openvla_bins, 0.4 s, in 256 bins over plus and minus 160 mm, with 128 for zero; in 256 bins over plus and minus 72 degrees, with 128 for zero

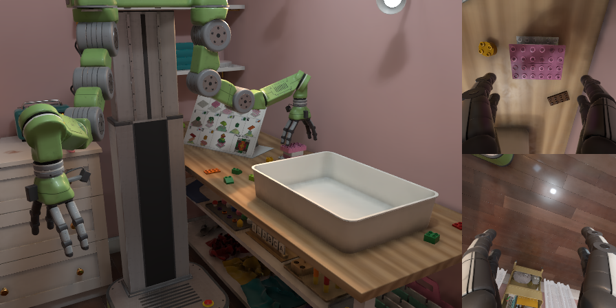R -383 184 977, 1 95 30, 75 19 -63, 126, tips 18 -74 147, 18 74 147, -18 74 147, -18 -74 147. L 297 -63 1911, 3 95 30, 87 -17 46, 126, tips 18 73 147, 18 -74 147, -18 -74 147, -18 74 147. Base. Camera 627, -1 -95 -30

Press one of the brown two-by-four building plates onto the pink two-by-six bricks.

128 128 128 128 128 128 255 128 128 128 128 128 128 128 128 128 128 128 128 131 123 125 128 121 126 249 128 122 128 128 133 128 128 133 128 128 123 128 128 128 128
